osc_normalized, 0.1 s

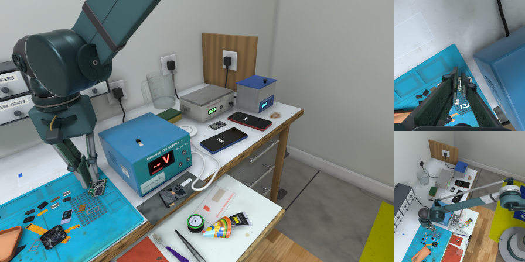R 987 -472 28, 0 0 -100, -97 -24 0, 8. Camera 663 -40 412, 6 -85 -52, -100 -3 -6

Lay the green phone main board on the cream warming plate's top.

[-0.002, -0.001, 0.093, 0.000, 0.000, 0.000, 1.00]
